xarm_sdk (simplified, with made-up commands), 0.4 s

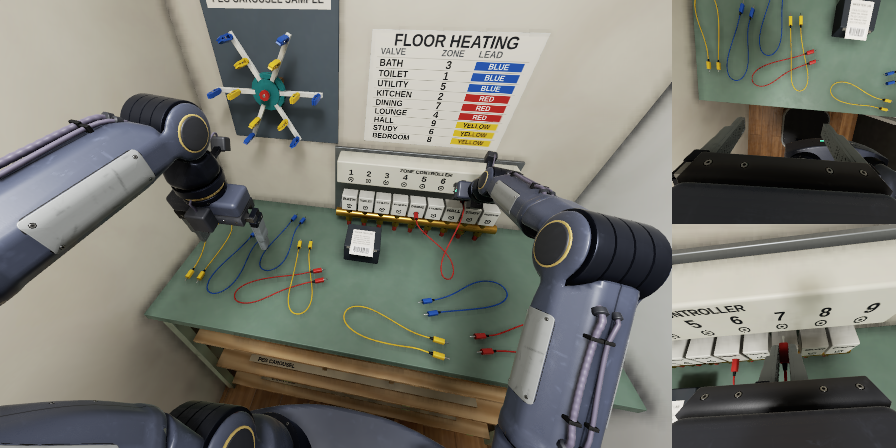R 754 -263 221, 71 1 -71, 0 -100 -1, 12. L 343 262 364, 15 0 -99, 0 -100 0, 110. Base. Camera 54 15 709, 72 13 -69, 18 -98 0
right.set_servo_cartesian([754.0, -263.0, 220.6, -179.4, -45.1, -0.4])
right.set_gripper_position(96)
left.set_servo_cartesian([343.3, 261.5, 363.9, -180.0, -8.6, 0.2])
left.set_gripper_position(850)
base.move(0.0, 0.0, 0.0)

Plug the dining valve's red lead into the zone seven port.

right.set_servo_cartesian([760.4, -262.2, 222.8, -179.8, -45.1, -0.1])
right.set_gripper_position(3)
left.set_servo_cartesian([343.4, 261.4, 363.9, -180.0, -8.6, 0.2])
base.move(0.3, 0.0, 0.0)
